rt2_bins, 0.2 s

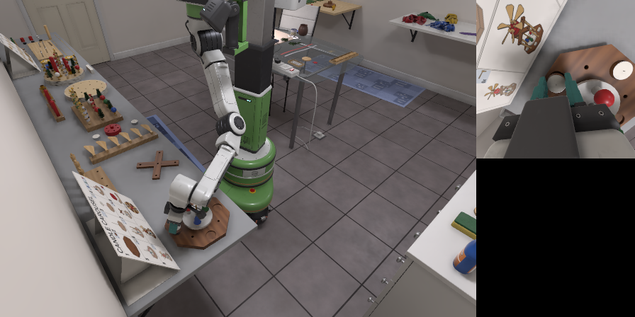R 843 210 816, 11 -23 -97, -91 -42 -1, 36. Base. Camera 1267 751 1718, -64 -39 -66, -53 85 1

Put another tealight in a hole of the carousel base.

0 128 129 128 128 128 128 183 128 128 128
